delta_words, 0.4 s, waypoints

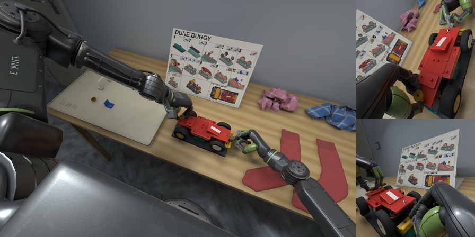R 218 562 292, -80 52 28, 8 -37 93, 0, tips 21 44 80, 18 43 122, 6 43 75, -10 40 66, -22 39 60. L 16 525 382, -1 100 0, -89 -1 -46, 19, tips 13 -29 124, 24 -63 125, 6 -62 124, -10 -42 56, -22 -42 51. Base. Head 22 55. Camera 625, 0 82 58, 100 0 0

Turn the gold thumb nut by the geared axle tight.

R right 1 down 6 near 1 tipaway 0t500500499i497502500m500500500r500500500l500500500 L left 1 ccw 44 open 3t500501500i500499500m500499500r500500500l500500500 B500500500
